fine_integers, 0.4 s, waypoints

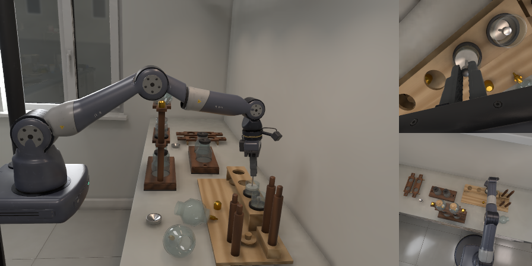R 747 46 983, 12 -4 -99, -37 -93 -1, 11. Base. Camera 430 -908 1399, 12 95 -28, 99 -11 5
74687,4628,98327,30613,-5875,1965,1133,0,0,0

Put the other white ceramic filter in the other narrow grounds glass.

74603,4654,94599,30614,-5875,1972,0,-1,-12,0
